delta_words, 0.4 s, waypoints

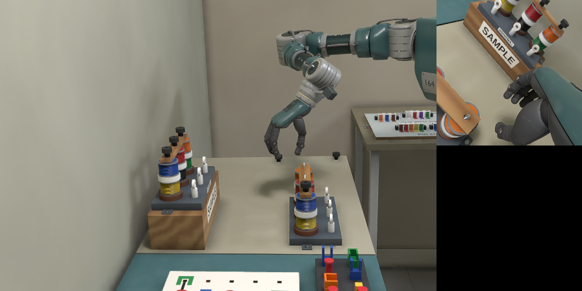R 157 471 1424, -1 100 0, -99 -1 -17, 39, tips 15 20 124, 22 74 126, 4 74 125, -12 74 121, -27 76 109. Base. Camera 620, -2 30 95, 100 6 0

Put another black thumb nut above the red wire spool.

R left 1 down 35 away 145 ccw 14 open 1t500500501i500500500m500500500r500500500l500500500 B500500500
